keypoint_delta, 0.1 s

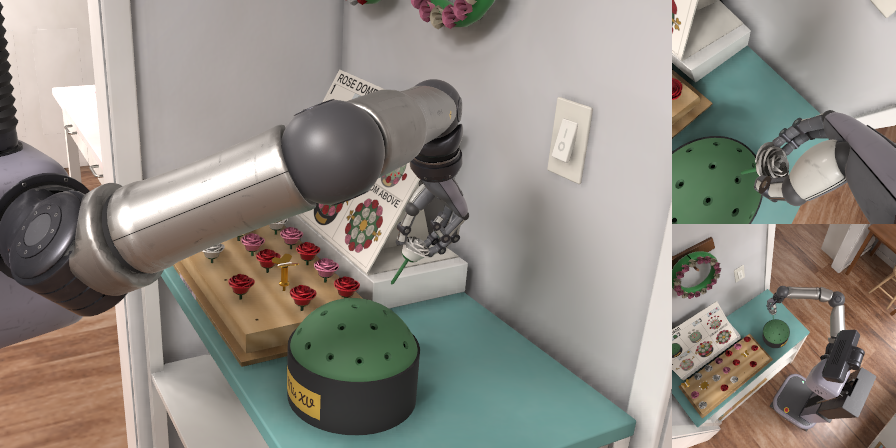R 123 427 961, -43 90 -2, 83 40 39, 35, tips 13 14 104, 20 61 105, 5 63 105, -8 36 47. Base. Camera 1503, 1 39 92, 100 -3 0

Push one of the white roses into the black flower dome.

R507531491505499503477489495t500510499i499495499m500494499r500500500 B500500500
